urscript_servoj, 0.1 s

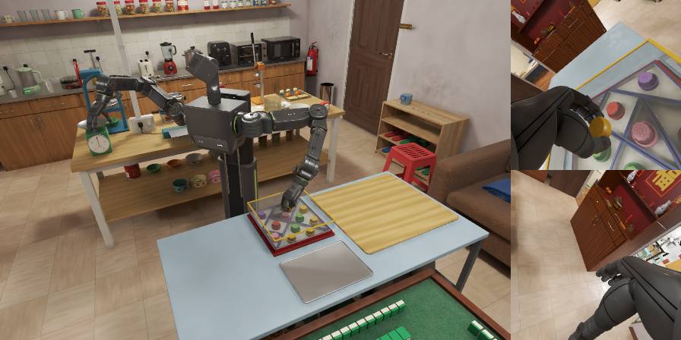R joints 52 117 -28 117 110 -69 13, 359 -439 400, 0 0 -100, 100 0 0, 81, tips 13 -10 103, 18 89 104, 3 90 105, -11 90 102, -24 88 86. L joints 84 132 -111 125 108 -38 -49, 231 457 103, 0 0 -100, -90 43 0, 24, tips 12 -21 104, 21 -58 105, 4 -58 105, -8 -34 49, -17 -32 45. Torso joints 729. Base. Camera 1255 842 934, -76 -40 -50, -45 89 -4
servoj([0.9098, 2.0436, -0.4927, 2.0462, 1.9116, -1.2053, 0.2314]) # right
rq_move(0) # right
set_thumb([0.013, -0.010, 0.103]) # right
set_index([0.018, 0.089, 0.104]) # right
set_middle([0.003, 0.090, 0.105]) # right
set_ring([-0.011, 0.090, 0.102]) # right
set_little([-0.024, 0.088, 0.086]) # right
servoj([1.4721, 2.3012, -1.9334, 2.1797, 1.8872, -0.6708, -0.8603]) # left
rq_move(180) # left
set_thumb([0.012, -0.021, 0.104]) # left
set_index([0.021, -0.058, 0.105]) # left
set_middle([0.004, -0.058, 0.105]) # left
set_ring([-0.008, -0.034, 0.049]) # left
set_little([-0.017, -0.032, 0.045]) # left
set_torso([0.729])
set_base([0.000, 0.000, 0.0000])

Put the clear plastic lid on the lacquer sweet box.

servoj([0.9112, 2.0442, -0.4951, 2.0463, 1.9120, -1.2044, 0.2302]) # right
servoj([1.4737, 2.2982, -1.9467, 2.1785, 1.8862, -0.6644, -0.8661]) # left
rq_move(226) # left
set_thumb([0.016, -0.051, 0.092]) # left
set_index([0.018, -0.041, 0.100]) # left
set_middle([0.004, -0.043, 0.099]) # left
set_little([-0.017, -0.032, 0.046]) # left
set_base([0.000, 0.000, 0.0001])
